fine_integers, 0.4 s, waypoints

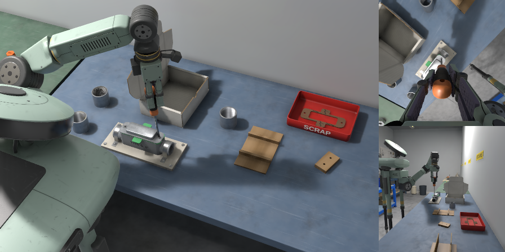R 569 -49 239, 0 0 -100, -78 -63 0, 31. Base. Camera -342 -640 1249, 61 32 -72, 43 -90 -5
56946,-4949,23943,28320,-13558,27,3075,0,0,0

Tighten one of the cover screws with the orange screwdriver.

57130,-4935,24015,31354,686,-43,19,2,12,-1
